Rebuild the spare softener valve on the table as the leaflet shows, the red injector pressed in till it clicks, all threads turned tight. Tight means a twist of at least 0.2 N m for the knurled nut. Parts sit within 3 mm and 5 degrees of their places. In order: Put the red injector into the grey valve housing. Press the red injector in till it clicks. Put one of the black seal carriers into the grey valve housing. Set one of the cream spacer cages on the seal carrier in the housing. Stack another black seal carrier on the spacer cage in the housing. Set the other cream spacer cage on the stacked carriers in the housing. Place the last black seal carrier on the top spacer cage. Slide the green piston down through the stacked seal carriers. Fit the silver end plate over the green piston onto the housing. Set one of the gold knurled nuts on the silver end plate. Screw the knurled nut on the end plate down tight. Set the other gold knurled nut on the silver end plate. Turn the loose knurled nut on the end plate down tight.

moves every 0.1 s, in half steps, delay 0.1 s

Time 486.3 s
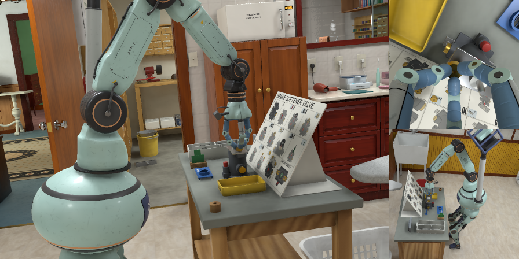C511 R527581578500600500497500600012t500488644i513506645m488507645e473457552

R500504500500612500500
R500504500500612500500
R500504500498610501500
R500504500498612501500
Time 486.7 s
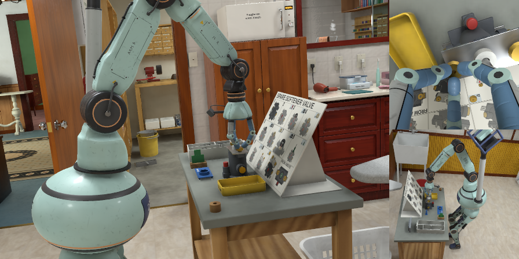C511 R527581578500600500572500569011t500488644i513506645m488507645e473456552

R500504500500612500500
R500504500500612500500
R500504500500612500500
R500504500500610500500
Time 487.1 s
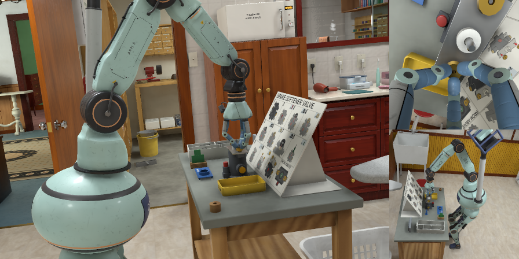C511 R527581578500600500600500493012t500488644i513506645m488507645e473457552

R500504500498610501500
R500504500498612501500
R500504500498612501500
R500504500497614500500
